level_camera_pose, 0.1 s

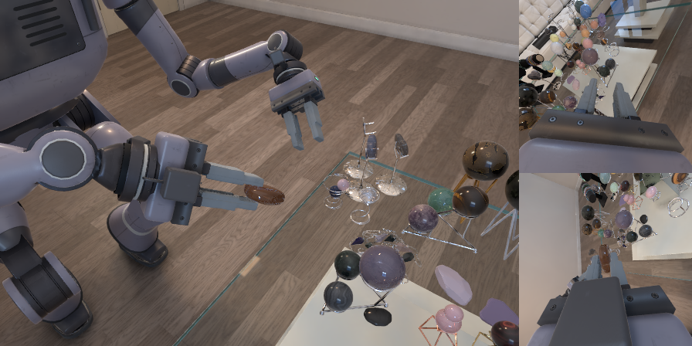R -25 313 326, 86 46 22, -28 78 -55, 20. L 76 389 542, 17 48 -86, -83 54 14, 31. Camera 596, -2 66 76, 100 3 0
R494578331586546522472578445020 L519597386517548414417554514031

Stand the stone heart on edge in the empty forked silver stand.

R494578331586546522472579445000 L523601393523542412412548500031
